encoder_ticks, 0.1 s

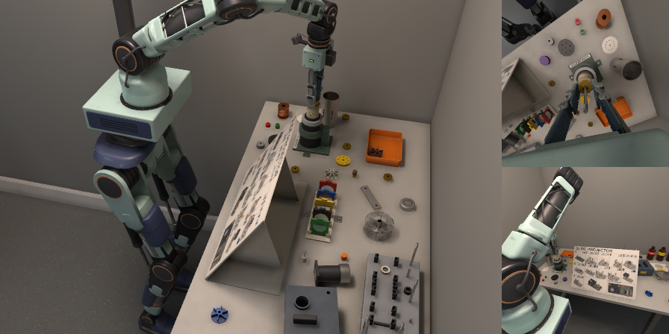R joints 14 52 62 100 -52 62 -103, 477 238 187, 0 0 -100, 19 98 1, 29. Torso joints 428. Base. Camera 697 -1123 1109, -22 71 -66, 95 30 0
2213,2638,2757,3186,1456,2751,879,29,428,0,0,2048

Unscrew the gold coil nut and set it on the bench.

2214,2637,2755,3190,1460,2743,894,43,428,0,0,2048
